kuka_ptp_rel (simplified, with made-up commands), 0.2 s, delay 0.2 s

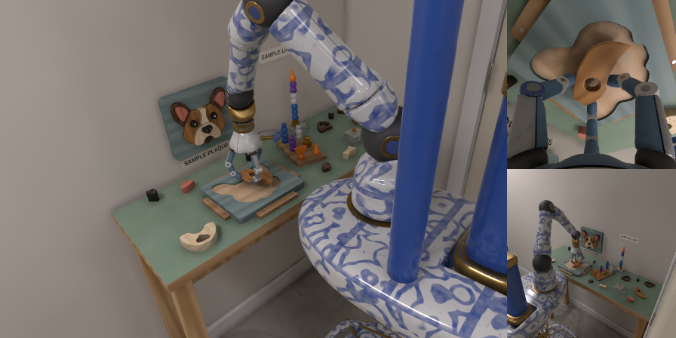R joints -36 35 -37 118 35 36 -131, 467 38 51, 3 0 -100, -29 96 -1, 51, tips 0 -35 146, 28 17 146, -27 17 146. Torso joints 579. Base. Camera -245 599 622, 66 -54 -52, -68 -72 -12

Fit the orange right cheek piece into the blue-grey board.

PTP_REL {A1 1.02, A2 0.68, A3 0.36, A4 -0.28, A5 0.18, A6 0.35, A7 -0.40}
GRIP(36.0)
SET_middle({middle_x -0.4, middle_y -1.3, middle_z -0.1})
